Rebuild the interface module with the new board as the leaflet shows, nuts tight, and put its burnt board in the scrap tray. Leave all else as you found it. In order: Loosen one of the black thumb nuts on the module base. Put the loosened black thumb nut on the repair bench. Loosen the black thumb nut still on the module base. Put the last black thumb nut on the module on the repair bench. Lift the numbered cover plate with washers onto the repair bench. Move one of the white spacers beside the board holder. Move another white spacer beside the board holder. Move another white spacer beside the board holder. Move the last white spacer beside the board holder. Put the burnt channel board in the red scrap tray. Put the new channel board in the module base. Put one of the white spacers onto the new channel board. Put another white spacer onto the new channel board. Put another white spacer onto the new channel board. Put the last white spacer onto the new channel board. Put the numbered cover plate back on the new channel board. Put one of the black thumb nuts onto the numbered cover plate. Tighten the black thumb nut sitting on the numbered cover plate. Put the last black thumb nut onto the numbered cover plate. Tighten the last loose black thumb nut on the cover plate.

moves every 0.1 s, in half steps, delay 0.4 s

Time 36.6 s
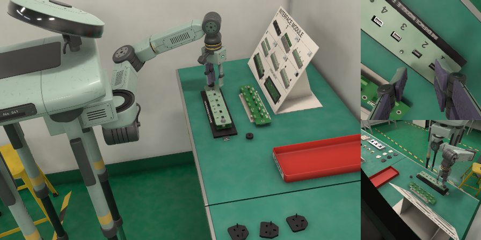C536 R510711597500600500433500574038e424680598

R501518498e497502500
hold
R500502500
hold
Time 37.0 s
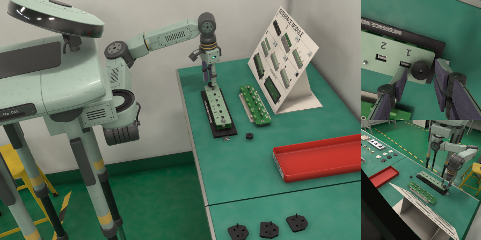C536 R506716606500600500461500592038e419674596

hold
R500500500500500500482
hold
hold
hold
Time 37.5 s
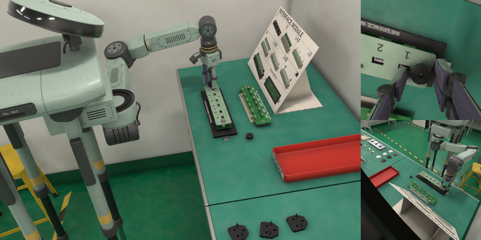C536 R507718606500600500461500592038e418674596

hold
hold
R500500500
R500500500500500500490
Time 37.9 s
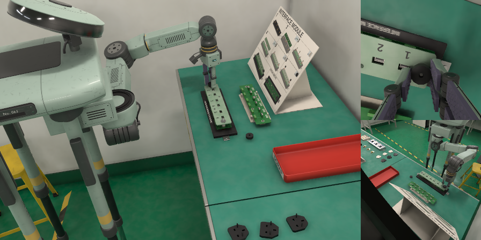C536 R507718606500600500461500592026e418675596

R500500500500490500500
R500500500500450500500
R500500500500410500500
R500500500500392500500
R500500500500388500500
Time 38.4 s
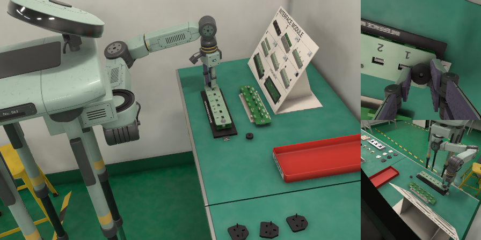C536 R507718606500600500461500592025e418675596

R501500498500388500500
R501500498500390500500
R501500498500388500500
R504500498500388500500
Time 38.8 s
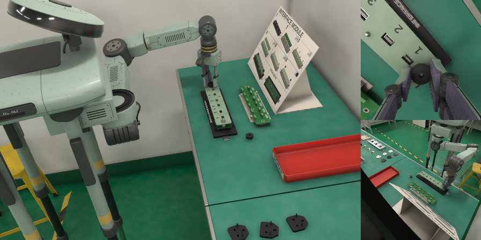C536 R506718606500600500413500549025e418671596

R504500498500390500500
R504500498500386500500e501488496
R506500500500390500500
R506500500501388498500e501496498
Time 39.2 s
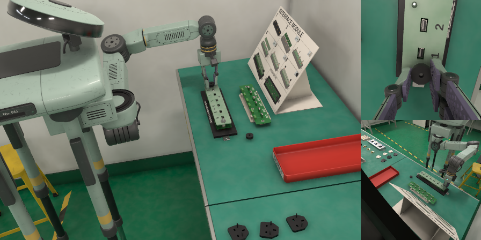C536 R506718606500600500405500469025e417666594

R506500500501388498500e500508503
R507500501501388498500
R507500501501388498500e500508503
R507500501503388497500
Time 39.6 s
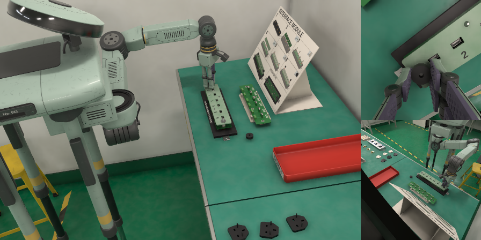C536 R506718606499600500459500409025e417662592

R506500502503388497500e498498499
R506500502503386497500e500506503
R506500502501390498500
R505500504501388498500e502500501
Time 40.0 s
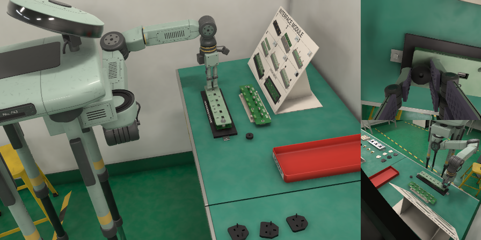C536 R506718606499600499539500408025e417663593

R505500504503388500500e502504501
R505500504503388500500e502504501
R505500504503388500500e502504501
R503500505503386500500
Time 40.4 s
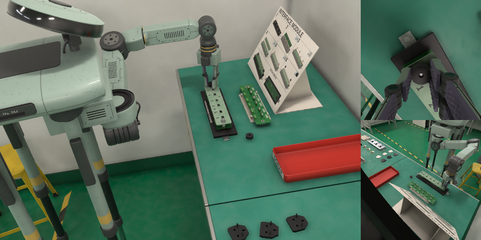C536 R506718605499600499594500467025e417662593

R502500504503390500500e501490496
R502500504502396501513e502504501
R502500504500430500500
R500500503501464498500
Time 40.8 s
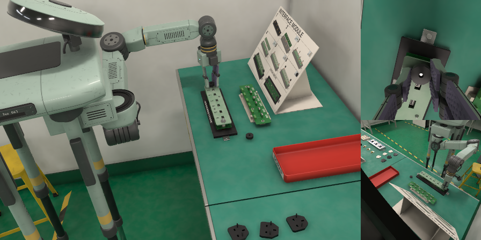C536 R506718605500600499588500548025e417663593

R500500500503486500500
R500500500502496501500
hold
hold
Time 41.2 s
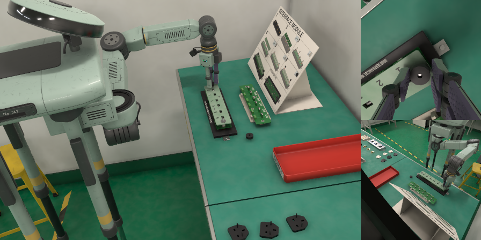C536 R507718606500600499543500590033e417663593

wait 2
R500500500500550500500
R500500500500600500500
R500500500500618500500e500538513
R500500500500620500500
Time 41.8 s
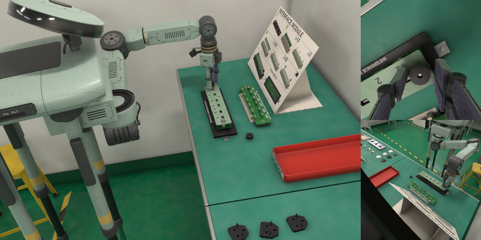C536 R506718606500600500540500592038e417662592

R500500500500622500500
R500500500500620500500
R499500502500620500500
R500502500500618500500
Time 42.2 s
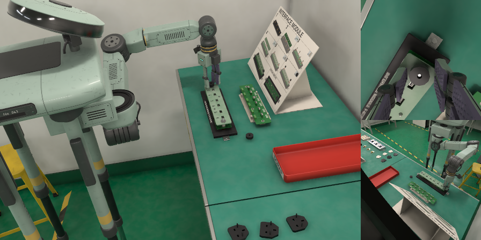C536 R506718606500600500583500556038e417667594

R500500500502622501500e503496500
R500500500502620501500
R500500500500620500500e502504501
R502502501500622500500e498494499
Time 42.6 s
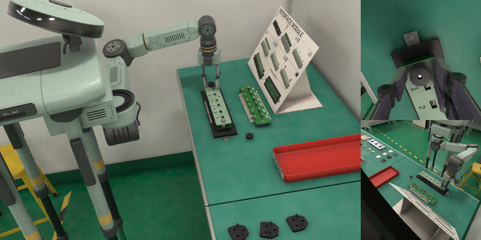C536 R506718606500600500595500470038e418673596

R502500501500622500500
R500498500500622500500
R500500500500620500500e498498499
R500502500500620500500e500488497
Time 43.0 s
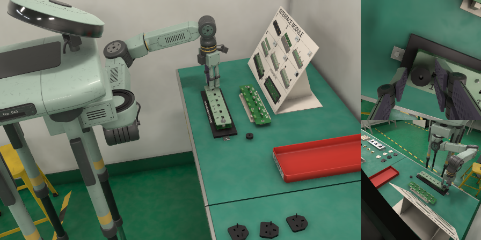C536 R506718606500600500536500407038e418674596

R500500500500620500500
R501500498500624500500e503498500
R501500498500620500500e500490497
R500498500500620500500
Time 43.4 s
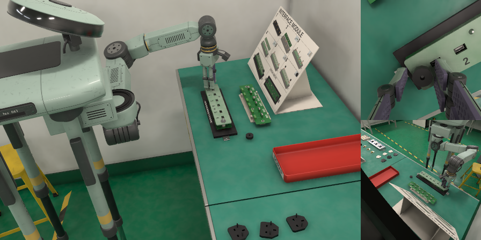C536 R507718606500600500449500414038e418674596

R500500500500622500500e502504501
R500502500500618500500e497492497
R498500499500620500500
R498498499500612500482
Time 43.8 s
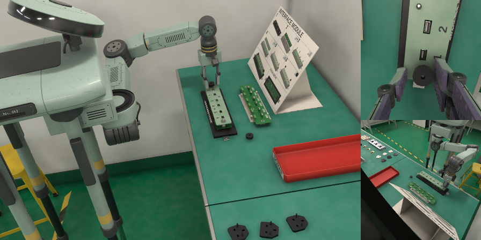C536 R507718606500600500401500486038e418673596

R500500500500580500500
hold
R500500500502466501500
R500500500500410500500
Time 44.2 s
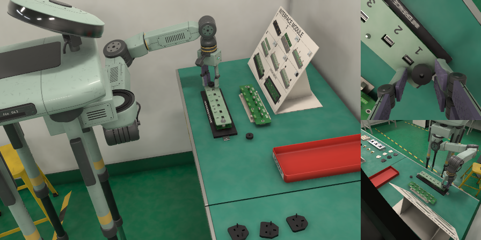C536 R506718606500600500427500569038e418673596

R501500498500384500500
R501500498500380500500
R503500500500378500490
R503500500500380500500e498466490
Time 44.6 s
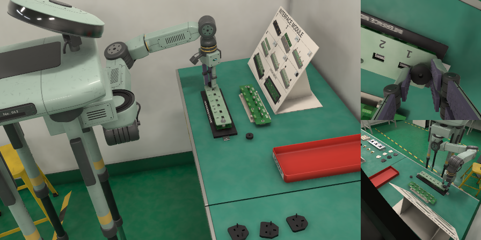C536 R506718606500600500446500584027e418675596

R503500500500378500500
R504500498500378500500
R504500498501378498500
R506500500501378498500e500494497
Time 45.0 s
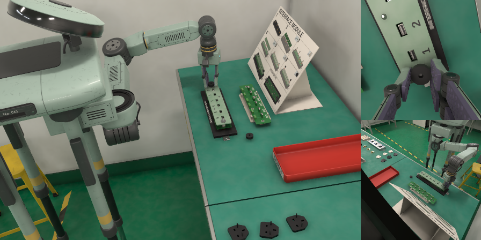C536 R506718606500600500401500513026e418670595

R506500500500380497500
R506500500500378497500e500508503
R506500502501378498500
R506500502501380498500e501496498
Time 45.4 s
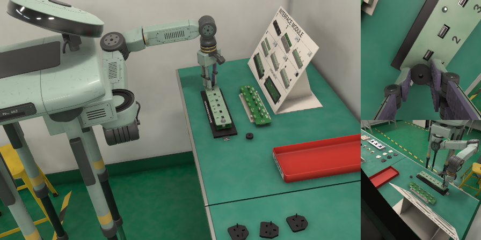C536 R506718606499600500428499430026e417663593

R506500502503378497500e499504502
R506500502503376497500
R506500502501378498500e500506503
R505500504503378500500
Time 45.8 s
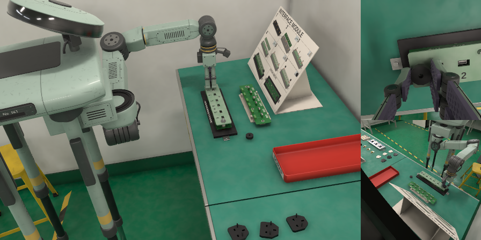C536 R506718606499600499509499400026e417663593

R505500504503378500500e499506502
R503500503503378500500e502506501
R503500503501380498500
R503500503501380498500e500500500
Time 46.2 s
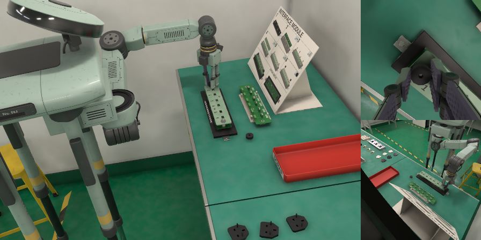C536 R506718605500600499584500445026e417663593

R502500504500380500500
R502500504500384500512e500484494
R500500503502418501500
R502500501500456500500
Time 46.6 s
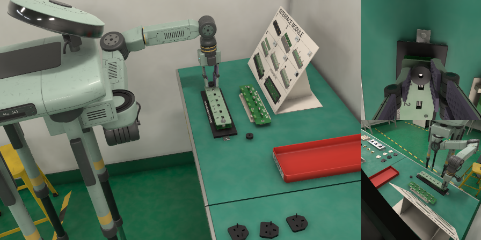C536 R506718605500600500595500532026e417662592

R501500498500484500500
hold
R500500500
hold
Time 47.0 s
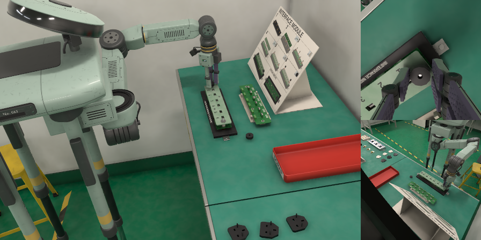C536 R506718606500600500546500589034e417660592

hold
hold
hold
R497500500
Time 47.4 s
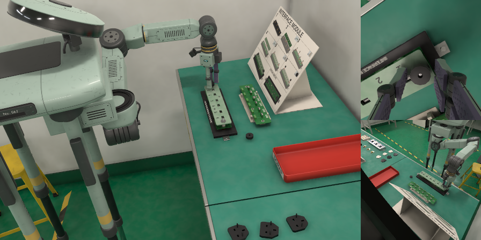C536 R506718606500600500539500592038e417659591

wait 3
R500500500500550500500
R500500500500600500500
R500500500500620500500
R500500500500622500500
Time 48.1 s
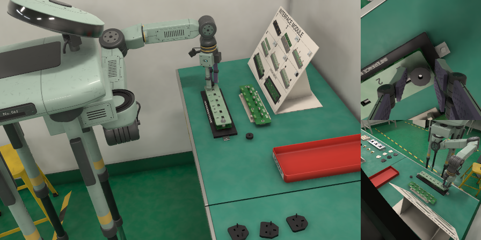C536 R506718606500600500540500592038e417659591

R500500500500620500500
R500500500500622500500e504534511
R502500501500620500500
R502502501500620500500
